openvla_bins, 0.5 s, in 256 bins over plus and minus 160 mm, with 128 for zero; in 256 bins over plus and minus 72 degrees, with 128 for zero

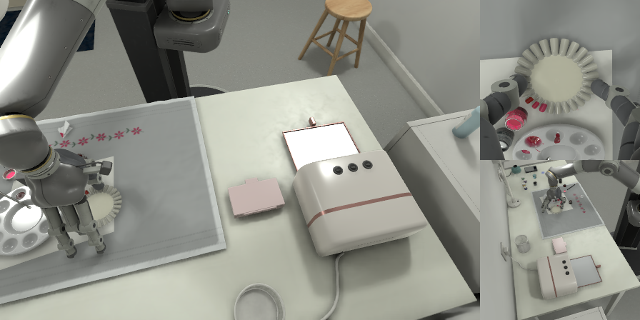R -340 102 612, 2 53 85, 12 84 -53, 80, tips 0 -53 176, 30 102 173, 0 50 178, -30 103 172. Camera 613, 2 -52 -86

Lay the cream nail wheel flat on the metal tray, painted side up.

132 120 116 128 128 128 109 128 128 128 128 128 128 128 128 128 128 128 128
